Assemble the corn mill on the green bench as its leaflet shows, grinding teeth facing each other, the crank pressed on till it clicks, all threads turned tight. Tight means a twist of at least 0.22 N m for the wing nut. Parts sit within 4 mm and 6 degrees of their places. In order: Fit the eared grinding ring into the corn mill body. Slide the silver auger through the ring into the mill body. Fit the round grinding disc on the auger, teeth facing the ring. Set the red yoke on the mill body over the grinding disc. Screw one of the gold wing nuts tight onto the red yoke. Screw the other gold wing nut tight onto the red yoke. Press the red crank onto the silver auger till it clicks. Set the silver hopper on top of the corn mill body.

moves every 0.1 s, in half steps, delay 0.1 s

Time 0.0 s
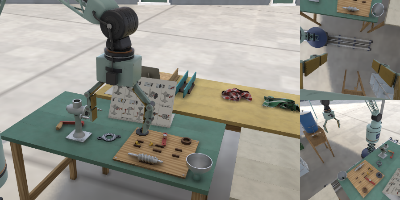C526 R484637472500600500594500467176e383516522

hold
B500496500
B500487500
B500474500
B500462500
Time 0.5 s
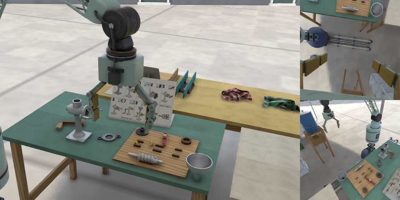C526 R489637470501600500594499467176e388515520

B500452500
B500446499
B500443499
B500443500
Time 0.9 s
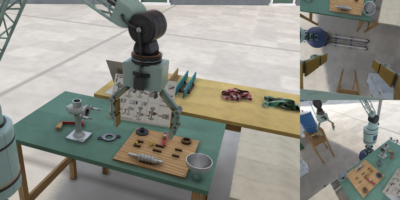C526 R508637463500600500594500467176e404515515

B499447500
B499454500
B501463500
B501475500
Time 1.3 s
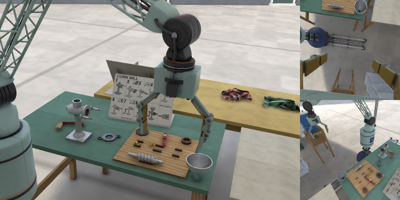C526 R529637455500600500594500467176e427516506

B499488500
hold
hold
hold
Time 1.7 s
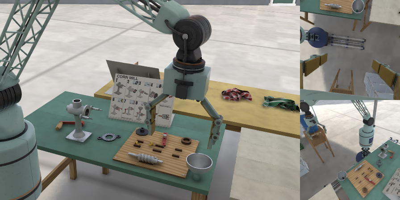C526 R533637454500600500594501467176e434516504

hold
hold
R500500503500500500460
R495506510500502500460
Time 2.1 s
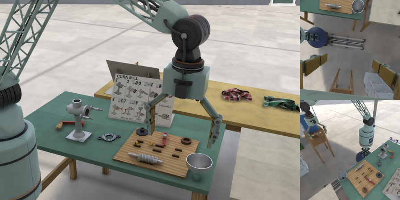C526 R533637454500600500594500467176e433516504

R490514522499504501460
R482524543499506501460
R476532563499508501460
R468538578497512503464
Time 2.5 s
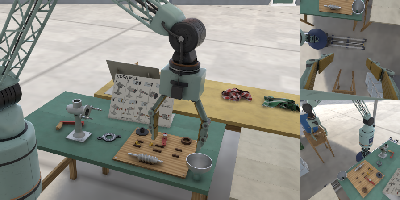C526 R530643463499600499593501463125e431513509

R466544588497514503500
R465546589498512504500
R463546588498512504500
R465546589498514504500
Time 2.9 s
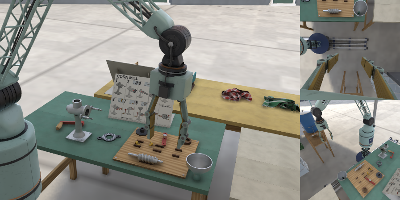C526 R523652480497600497589501454100e428510517

R465546592501514504500
R465546589501512504500
R465548589501512504500
R465548589501514504500
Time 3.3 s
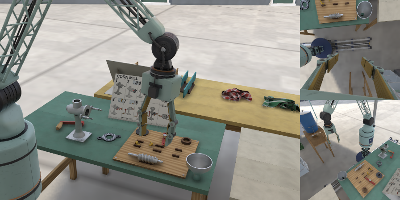C526 R515662500495600495584501445100e427507526

R465546589501514504500
R465546589501514504500
R465546589501512504500
R465548589501512504500
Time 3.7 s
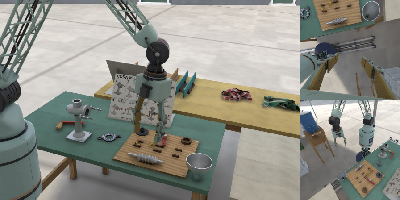C526 R507673520492599494577502436100e429507535

R465548589501514504500
R465548589500514503500
R465548589501512504500
R466548590501512504500
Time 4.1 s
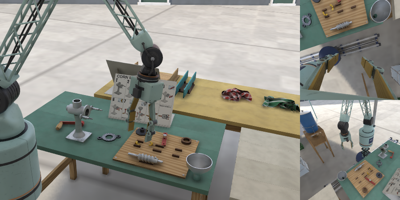C526 R499684540489599492570502429100e432509545

R466548590501514504500
R463546590503514503500
R465548589503514503500
R465548589503514503500
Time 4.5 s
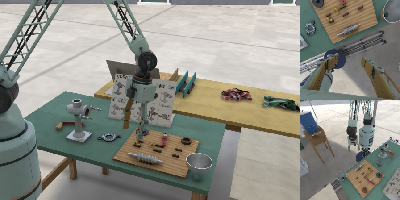C526 R491694560486599491562502422100e437512557

R466548590503514503500
R465546589501514504500
R466546590501514504500
R466550590503514503500
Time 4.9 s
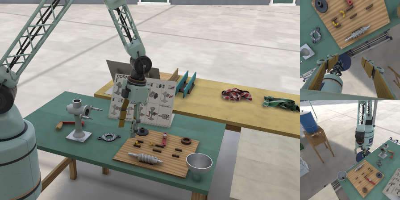C526 R483705580483598490554501416100e442518571

R465548589503512503500
R468548589503512503500
R466548590503514503500
R466548590504514504500
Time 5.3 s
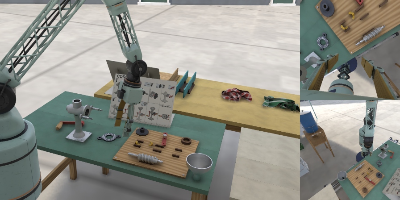C526 R475716599480598490545500411100e447525586

R466548590504514504500
R467548592503514503500
R466548590503514503500
R465548589503514503500
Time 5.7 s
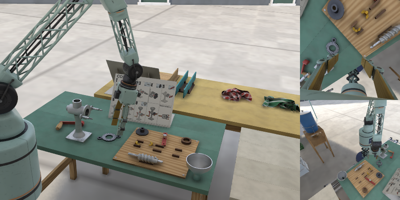C526 R467726619477597490535499406100e449533603

R468548589503514503500
R471542584504514504500
R475536571504512504500
R484526550504508502500
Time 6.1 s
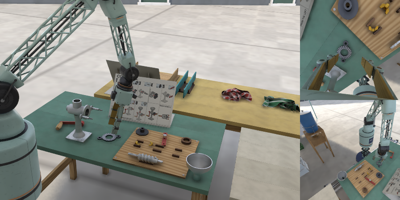C526 R460736638474596491526498403100e449543619

R489518532
R496506517506504500500
hold
hold
